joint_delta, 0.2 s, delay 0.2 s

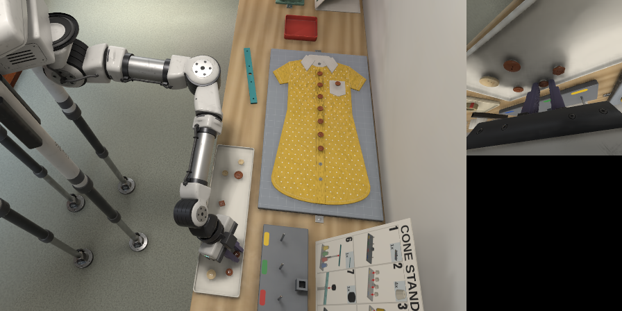R joints 19 88 102 99 -53 -71 -84, 518 -561 21, 38 -38 -84, 69 72 -1, 20. Torso joints 623. Base. Camera 438 -766 984, 16 46 -88, 94 -33 0

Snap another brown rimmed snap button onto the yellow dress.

R493508496506491499503480 B500500500
